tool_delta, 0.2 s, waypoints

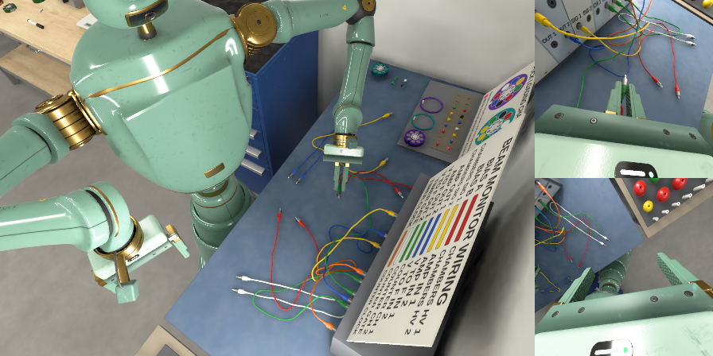R -273 587 216, 0 100 0, -83 0 -55, 110. L 115 888 556, -15 66 -74, -98 0 19, 10. Base. Camera 993, -9 82 56, 99 11 0

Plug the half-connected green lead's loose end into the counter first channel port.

R500500500 L525496517514499489490
